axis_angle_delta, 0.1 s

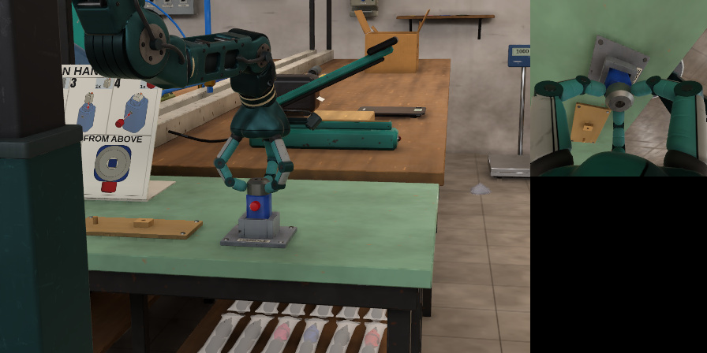R 506 -134 80, -9 1 -100, -99 9 9, 41, tips 0 -29 135, 24 14 135, -25 14 136. Base. Camera -844 -527 393, 94 27 -20, 27 -96 -2

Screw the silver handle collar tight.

position: 0.0 0.0 0.0; gripper: 4.5; thumb: 0.0 -0.1 0.1; index: 0.2 0.1 0.1; middle: -0.1 0.1 0.0
base: 0.0 0.0 0.0
